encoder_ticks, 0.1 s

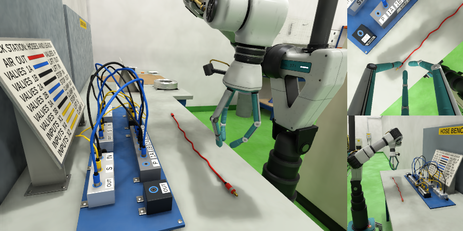R joints 128 0 -110 91 -60 78 64, 414 144 129, 3 -10 -99, -96 -28 0, 23, tips 0 -18 200, 15 9 200, -16 9 200. Torso joints 279. Base. Camera 682 523 354, -29 -89 -35, -96 29 6
3500,2048,799,3085,1370,2936,2782,23,0,-18,200,15,9,200,-16,9,200,279,0,0,2048

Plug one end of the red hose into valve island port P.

3454,2015,757,3093,1356,2822,2935,24,0,-19,200,16,9,200,-16,9,200,279,0,0,2048
